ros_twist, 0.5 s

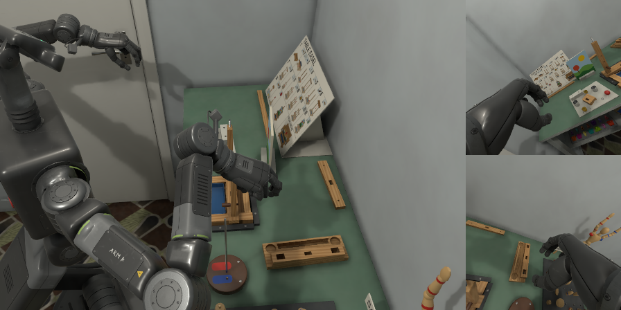R 418 -363 301, 21 2 -98, 73 -67 14, 50, tips 15 14 124, 24 79 125, 6 79 125, -10 41 66, -21 39 60. L 365 309 313, 38 -18 -91, -82 38 -43, 22, tips 15 -28 124, 24 -66 125, 6 -65 125, -10 -40 66, -21 -39 60. Base. Camera 48 -847 1021, 37 60 -71, 85 -53 0

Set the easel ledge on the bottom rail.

right_twist: {linear: {x: 0.003, y: -0.001, z: -0.001}, angular: {x: 0.00, y: 0.00, z: 0.00}}
right_gripper: {position: 0.050}
right_thumb: {thumb_x: 0.000, thumb_y: 0.000, thumb_z: 0.000}
right_index: {index_x: 0.000, index_y: 0.000, index_z: 0.000}
right_middle: {middle_x: 0.000, middle_y: 0.000, middle_z: 0.000}
right_ring: {ring_x: 0.000, ring_y: 0.000, ring_z: 0.000}
right_little: {little_x: 0.000, little_y: 0.000, little_z: 0.000}
left_twist: {linear: {x: 0.003, y: -0.001, z: -0.001}, angular: {x: 0.00, y: 0.00, z: 0.00}}
left_gripper: {position: 0.023}
left_thumb: {thumb_x: 0.000, thumb_y: 0.000, thumb_z: 0.000}
left_index: {index_x: 0.000, index_y: 0.000, index_z: 0.000}
left_middle: {middle_x: 0.000, middle_y: 0.000, middle_z: 0.000}
left_ring: {ring_x: 0.000, ring_y: 0.000, ring_z: 0.000}
left_little: {little_x: 0.000, little_y: 0.000, little_z: 0.000}
cmd_vel: {linear: {x: 0.068, y: -0.077}, angular: {z: 0.384}}
